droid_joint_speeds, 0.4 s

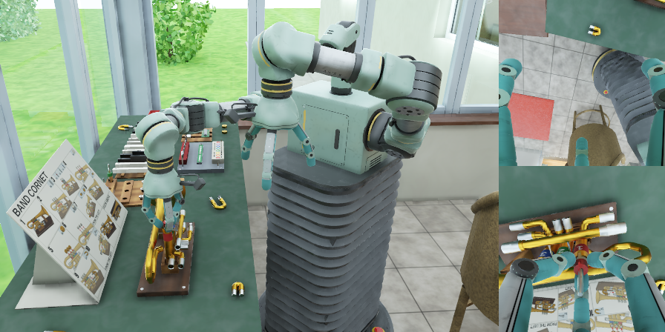R joints 95 12 -80 55 -137 127 172, 624 -95 159, -1 0 -100, 99 11 -1, 18, tips 0 -17 146, 14 8 146, -15 8 146. L joints 129 24 -104 73 -104 130 -88, 516 153 361, 0 0 -100, 0 -100 0, 142, tips 0 82 147, 71 -41 147, -71 -41 147. Torso joints 263. Base. Camera 1134 663 735, -66 -62 -43, -69 73 0

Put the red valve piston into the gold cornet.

[0.23, -0.05, -0.08, -0.15, 0.07, 0.17, -0.18, 0.88, 0.000, 0.006, -0.002, -0.008, -0.006, 0.000, 0.008, -0.003, 0.000, 0.00, 0.00, 0.00, 0.00, 0.00, 0.00, 0.00, 0.00, 0.000, 0.000, 0.000, 0.000, 0.000, 0.000, 0.000, 0.000, 0.000, 0.000, 0.000, 0.000, 0.000]
